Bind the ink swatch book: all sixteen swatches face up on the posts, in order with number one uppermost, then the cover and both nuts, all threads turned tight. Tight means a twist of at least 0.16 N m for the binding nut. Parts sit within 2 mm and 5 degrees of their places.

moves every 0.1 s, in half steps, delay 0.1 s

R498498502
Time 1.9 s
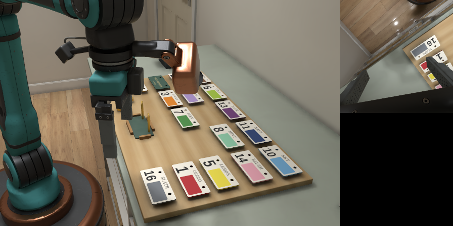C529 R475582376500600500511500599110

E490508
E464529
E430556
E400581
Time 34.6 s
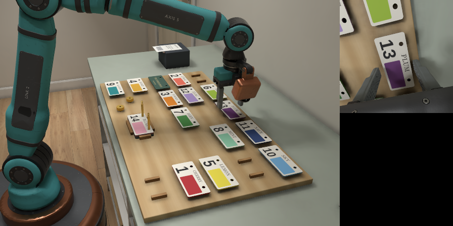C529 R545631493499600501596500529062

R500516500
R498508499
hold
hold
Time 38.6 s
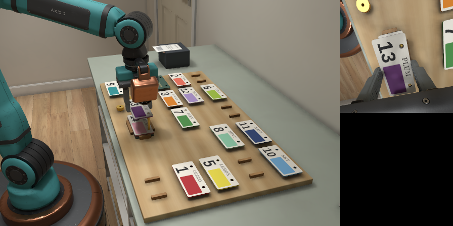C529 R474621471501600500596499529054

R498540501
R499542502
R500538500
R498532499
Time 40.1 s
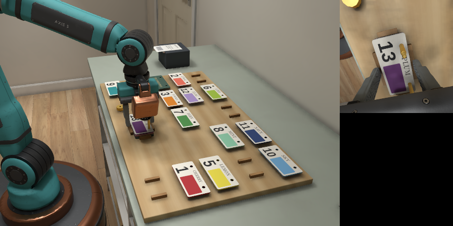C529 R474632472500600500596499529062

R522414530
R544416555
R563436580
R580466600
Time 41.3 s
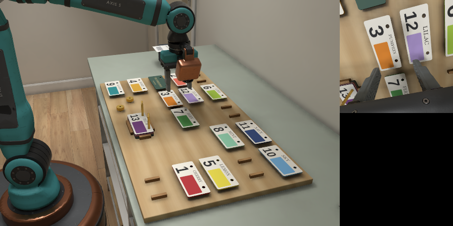C529 R508624512500600499596500529062

R539524552
R521514527
R509506511500500500500
hold
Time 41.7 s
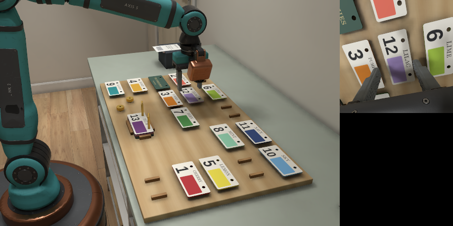C529 R515628520500600500596500529062

R498498499
hold
hold
hold
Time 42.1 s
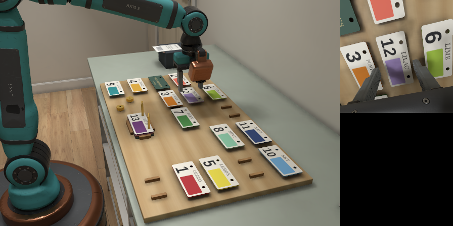C529 R515628520500600499596500529062

hold
R499498498
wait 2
R498506499502500501500
R498516501
R499528502
R499532502
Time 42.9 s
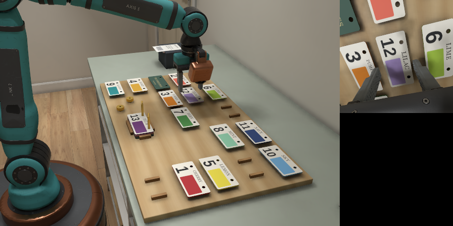C529 R515629520500600500596500529062

R500526500
R498518499
hold
hold
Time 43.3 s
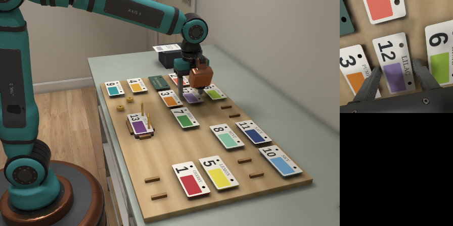C529 R515634520500600500596500529062

hold
R498498499500500500482
hold
hold
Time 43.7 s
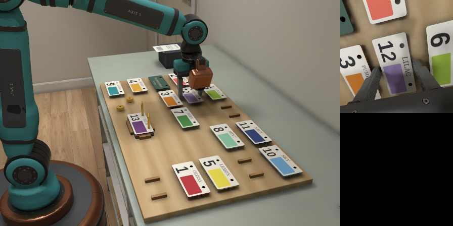C529 R515635520500600500596500529054

hold
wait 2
R498484499
R497468497
R485446481
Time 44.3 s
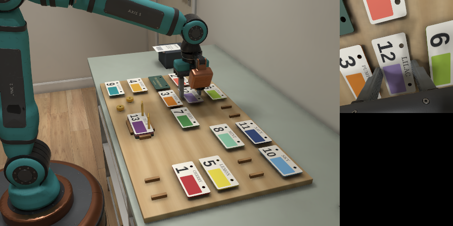C529 R515634521500600500596500529054

R468430461
R445428435
R426434415
R414450398
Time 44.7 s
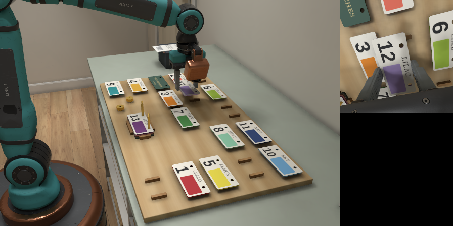C529 R510624514500600500596500529054

R409462393
R408476390
R407484388
R405492387
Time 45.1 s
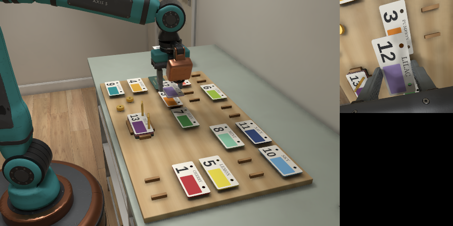C529 R496618497500600501596500529054

R407496388
R411500395
R422502407
R438502429498500499500
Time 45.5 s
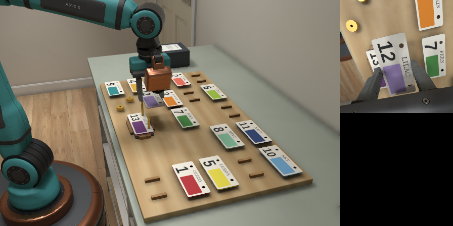C529 R480618478500600501596500529054

R456502451
R475500473
hold
R495498496
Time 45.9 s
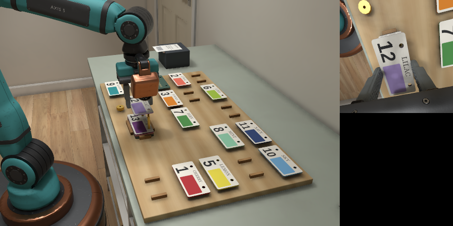C529 R474618472500600500596500529054

hold
hold
R500502500
R500508500
R500518500
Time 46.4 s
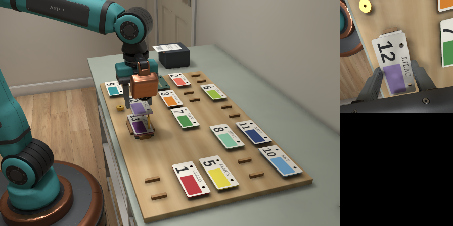C529 R475618471500600500596500529054

R498528499
R498534499
R498540499
R498544499
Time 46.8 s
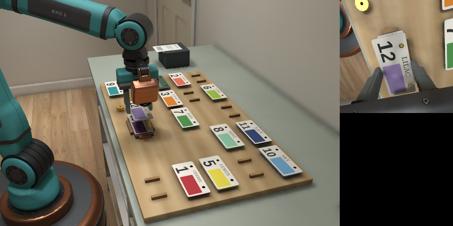C529 R475623471500600500596500529054

R498548501
R498542499
R498532501500500500510
R498520499500500500508
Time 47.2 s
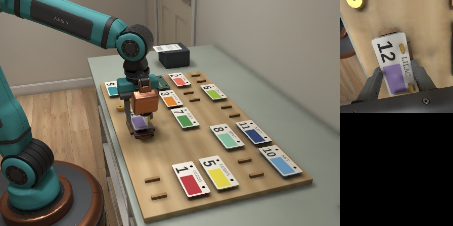C529 R474631471500600500596500529057

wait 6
R499498502
hold
hold
R499484502
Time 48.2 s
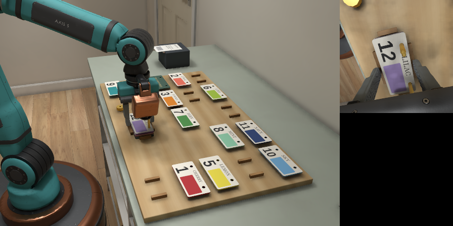C529 R475632471500600500596500529062

R500468500
R511440499
R528422496
R559426493
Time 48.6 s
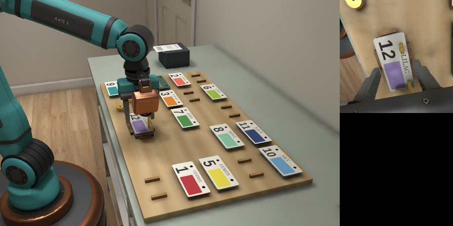C529 R475627471500600500596500529062

R585444488
R612472484
R629490481
R640502480
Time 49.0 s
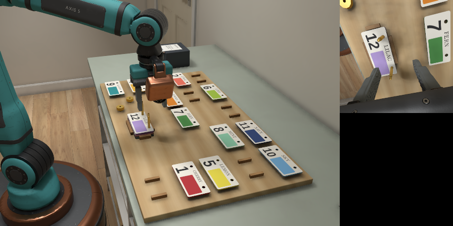C529 R487619470500600500596500529062

R644506481
R644510481
R642514481
R642518481
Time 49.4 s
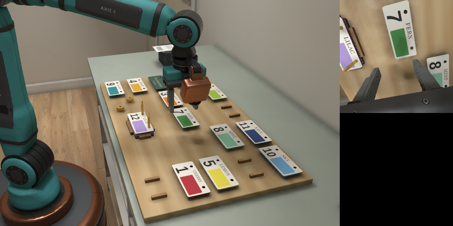C529 R513620466500600500596500529062

R640520480
R640524480
R638526479
R629526481
